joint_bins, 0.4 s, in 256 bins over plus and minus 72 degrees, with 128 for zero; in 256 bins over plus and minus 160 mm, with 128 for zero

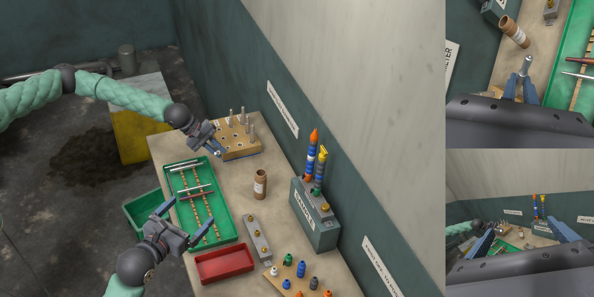R joints 40 30 -26 122 -119 48 -1, 768 -45 422, 57 82 -7, 82 -57 2, 110. L joints 37 66 -42 106 -124 46 -41, 839 452 129, 71 -22 -67, -71 -29 -65, 15. Torso joints 677. Base. Camera 861 -854 1459, -1 71 -71, 100 -1 -2

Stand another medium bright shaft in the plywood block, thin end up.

128 128 128 128 128 128 128 255 115 127 145 121 120 116 176 0 128 128 128 128
